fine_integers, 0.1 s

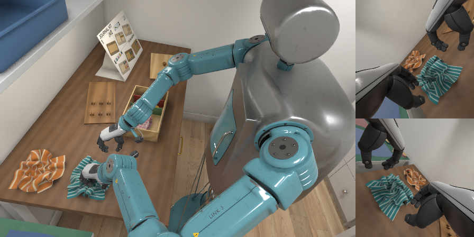R 516 17 107, 0 0 -100, 97 23 0, 28, tips 15 26 124, 21 68 125, 4 69 126. L 512 173 108, 0 0 -100, -99 17 0, 29, tips 15 -25 125, 21 -69 125, 4 -69 126. Base. Camera 286 539 853, -1 -72 -70, -98 -13 14
51603,1728,10748,19479,24640,48,2831,1519,2554,12420,2083,6839,12485,419,6930,12576,51231,17290,10814,20199,-24029,46,2912,1507,-2471,12483,2102,-6869,12536,405,-6897,12556,0,0,0

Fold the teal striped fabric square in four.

51635,1763,10700,19426,24682,48,2828,1524,2623,12430,2080,6887,12485,416,6729,12533,51272,17256,10719,20147,-24073,46,2735,1516,-2768,12482,2100,-6722,12535,406,-6751,12555,1,-24,0
